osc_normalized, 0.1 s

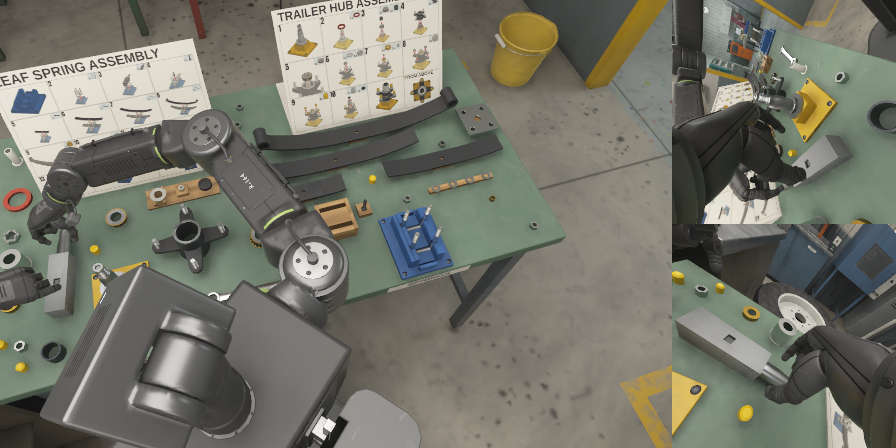R 636 -80 66, -11 10 -99, 73 68 -1, 27, tips 13 12 105, 12 66 105, 5 36 63, -8 33 55, -18 33 50. L 549 26 112, 31 -29 -90, 63 78 -3, 37, tips 13 -5 105, 13 -74 105, 5 -36 63, -9 -34 55, -17 -33 50. Base. Camera -79 12 988, 24 -42 -88, -84 -54 3

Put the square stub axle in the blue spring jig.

[0.006, 0.012, -0.017, -0.007, 0.001, 0.004, 0.34, 0.000, 0.000, 0.000, 0.000, 0.000, 0.000, 0.000, 0.000, 0.000, 0.000, 0.000, 0.000, 0.000, 0.000, 0.000, 0.000, 0.003, -0.076, -0.010, -0.019, -0.035, 0.07, 0.000, 0.000, 0.000, 0.000, 0.000, 0.000, 0.000, 0.000, 0.000, 0.000, 0.000, 0.000, 0.000, 0.000, 0.000, 0.000, 0.000, 0.000]
